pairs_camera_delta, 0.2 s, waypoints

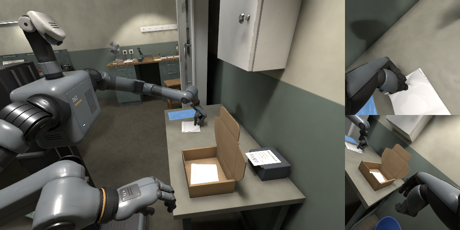R -40 235 417, 38 73 57, 80 -57 19, 28, tips 16 25 124, 26 69 125, 6 69 124, -15 70 121. L 164 59 1062, -27 86 44, -96 -22 -15, 0, tips 16 -38 125, 24 -51 125, 6 -49 126, -14 -42 56. Base. Camera 589, -8 -88 -47

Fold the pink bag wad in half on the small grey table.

R: position x=+0 y=+0 z=+0 grip=+1 thumb thumb_x=+0 thumb_y=+0 thumb_z=+0 index index_x=+0 index_y=+0 index_z=+0 middle middle_x=+0 middle_y=+0 middle_z=+0 ring ring_x=+0 ring_y=+0 ring_z=+0 | L: position x=+0 y=+0 z=+0 rotation rx=+0.0 ry=+0.0 rz=-0.1 grip=+3 thumb thumb_x=+0 thumb_y=+5 thumb_z=-2 index index_x=+1 index_y=-10 index_z=+1 middle middle_x=+0 middle_y=-11 middle_z=+0 ring ring_x=+0 ring_y=+1 ring_z=+6 | base forward=+0 left=+0 turn_left=+0.0
